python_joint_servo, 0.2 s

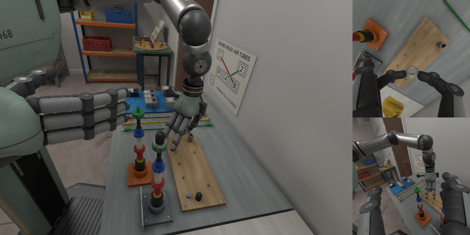R joints -17 40 41 139 -67 36 158, 369 -189 372, 30 95 -7, 94 -30 -12, 126, tips 0 -75 145, 23 74 147, 0 74 147, -23 74 147. L joints 101 10 -113 84 -70 12 36, 555 28 144, 0 -1 -100, 62 79 0, 21, tips 0 21 129, 23 -88 140, 0 -17 131, -23 -84 143. Torso joints 774. Base. Camera 531 -424 503, -3 83 -56, 99 9 9
right.servo_j([-0.294, 0.697, 0.707, 2.418, -1.170, 0.632, 2.752])
right.gripper.move(0.126)
right.move_thumb(0.000, -0.075, 0.145)
right.move_index(0.023, 0.074, 0.147)
right.move_middle(0.000, 0.074, 0.147)
right.move_ring(-0.023, 0.074, 0.147)
left.servo_j([1.754, 0.172, -1.966, 1.467, -1.219, 0.214, 0.634])
left.gripper.move(0.021)
left.move_thumb(0.000, 0.021, 0.129)
left.move_index(0.023, -0.088, 0.140)
left.move_middle(0.000, -0.017, 0.131)
left.move_ring(-0.023, -0.084, 0.143)
torso.move(0.774)
base.move(0.000, 0.000, 0.000)

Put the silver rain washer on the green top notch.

right.servo_j([-0.298, 0.695, 0.705, 2.417, -1.171, 0.630, 2.744])
left.servo_j([1.852, 0.139, -1.970, 1.476, -1.232, 0.310, 0.672])
left.gripper.move(0.006)
left.move_thumb(0.000, 0.016, 0.127)
left.move_index(0.023, -0.090, 0.140)
left.move_middle(0.000, -0.008, 0.127)
left.move_ring(-0.023, -0.081, 0.143)
torso.move(0.776)
